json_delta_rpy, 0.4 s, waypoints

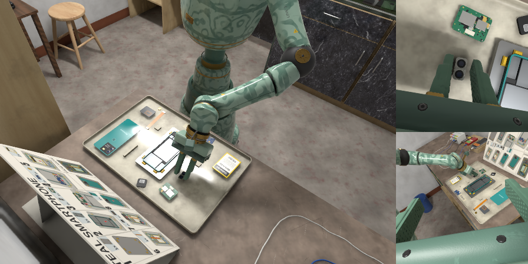R 405 -69 436, 4 95 -30, 99 -7 -10, 110. L 447 513 32, 47 24 -85, 46 -89 0, 24. Camera 662 890 748, -36 -53 -77, -86 50 6

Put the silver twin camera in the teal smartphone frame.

{"right": {"position": {"x": -0.1, "y": 0.0, "z": 0.1}}, "left": {"position": {"x": -0.4, "y": -0.1, "z": -5.1}, "rotation": {"roll": 0.1, "pitch": -0.1, "yaw": 0.0}}}
